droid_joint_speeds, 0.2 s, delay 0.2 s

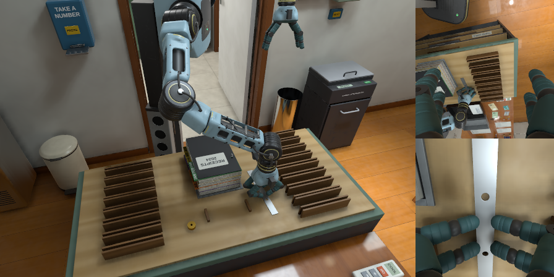R joints 7 65 -29 81 66 -67 -23, 388 -485 5, 0 0 -100, 89 46 0, 12, tips 19 -13 108, 19 15 108, -19 14 108, -19 -13 108. L joints 117 13 -100 95 -64 71 91, 418 -71 372, 5 -23 -97, 97 23 0, 112, tips 19 66 131, 19 -66 131, -19 -66 131, -19 66 131. Torso joints 845. Base. Camera 312 -1101 768, -14 75 -65, 99 16 -2

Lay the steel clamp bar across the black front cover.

[-0.15, 0.51, 0.24, 0.47, 0.37, -0.17, 0.17, 1.00, 0.000, 0.005, -0.004, 0.000, -0.006, -0.005, 0.000, -0.013, -0.006, 0.000, 0.006, -0.004, 0.00, 0.00, 0.00, 0.00, 0.00, 0.00, 0.00, 0.00, 0.000, 0.000, 0.000, 0.000, 0.000, 0.000, 0.000, 0.000, 0.000, 0.000, 0.000, 0.000, 0.000, 0.000, 0.000, 0.00]
